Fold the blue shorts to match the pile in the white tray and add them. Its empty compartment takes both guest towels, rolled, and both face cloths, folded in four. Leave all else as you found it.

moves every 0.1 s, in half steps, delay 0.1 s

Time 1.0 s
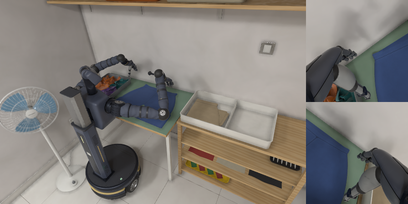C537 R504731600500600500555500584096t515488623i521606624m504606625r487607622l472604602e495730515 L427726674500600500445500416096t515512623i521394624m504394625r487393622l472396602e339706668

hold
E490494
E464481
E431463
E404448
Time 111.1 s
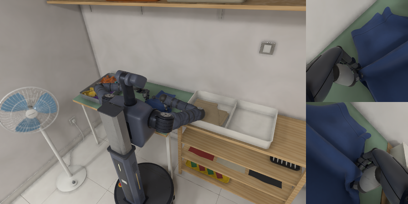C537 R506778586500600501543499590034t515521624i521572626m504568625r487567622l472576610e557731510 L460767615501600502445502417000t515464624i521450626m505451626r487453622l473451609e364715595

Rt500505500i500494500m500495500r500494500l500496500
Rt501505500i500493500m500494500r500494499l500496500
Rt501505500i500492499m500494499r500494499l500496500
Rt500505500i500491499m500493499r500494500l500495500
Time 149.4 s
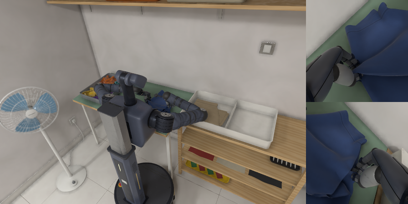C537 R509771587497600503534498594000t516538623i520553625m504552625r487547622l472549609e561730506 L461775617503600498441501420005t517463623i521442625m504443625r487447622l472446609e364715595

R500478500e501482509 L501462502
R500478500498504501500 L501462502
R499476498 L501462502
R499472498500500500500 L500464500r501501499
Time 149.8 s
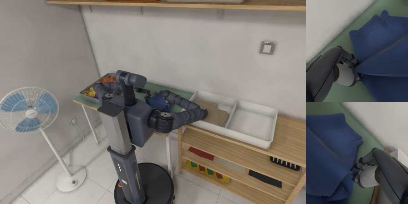C537 R509767587497600502537499593000t516538623i520553625m504552625r487547622l472549609e561728507 L461768617504600499441501420005t517463623i521442625m504443625r487447622l472446609e364713595

R499472498 L500464500
R500470500 L500462500l501501500
R500468500 L501462502r500501500
R500466500 L501464502
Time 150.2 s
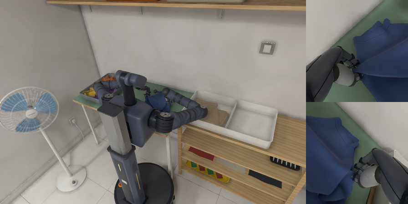C537 R509760587497600503537499593000t516538623i520553625m504552625r487547622l472549609e561724508 L461759617504600499441501420005t517463623i521442625m504443625r488447622l472446609e363709595

R499466498 L500466500
R499464498 L500464500
R499460498 L500464500
R499460498 L500462500
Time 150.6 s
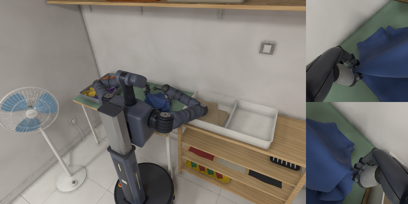C537 R509753586497600502537499593000t516538623i520553625m504552625r487547622l472549609e561721510 L461751617504600499441501420005t517463623i521442625m504443625r488447622l473447609e364707595

R500458500 L500462500
R500458500e499470510 L500466500
R500466500 L500472500e501484502
R501476497 L500480500
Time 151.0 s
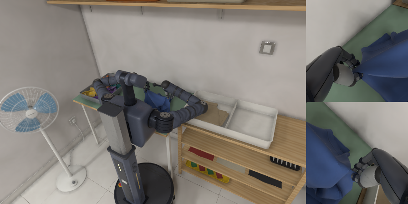C537 R509744587497600503537499593000t516538623i520553625m504552625r487547622l472549609e562716511 L461744618504600499441501420005t517463623i521442625m504443625r488447622l473447609e364705596

R501486497 L500488500
hold
hold
hold
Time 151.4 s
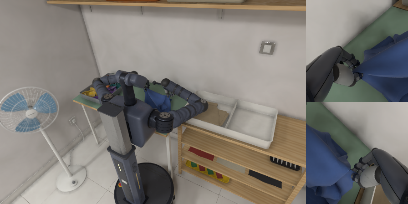C537 R509742586497600502537499593000t516538623i520553625m504552625r487547622l472549609e562715511 L461742618504600499441501420005t517463623i521442625m504443625r488447622l473447609e364704596

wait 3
R501490502502500499500 L501490502502500499500
R502480503503500498500 L503480501503500498500
R504468502504502495500 L504468502505500497500
R504462502506502494500 L504462502507500496500
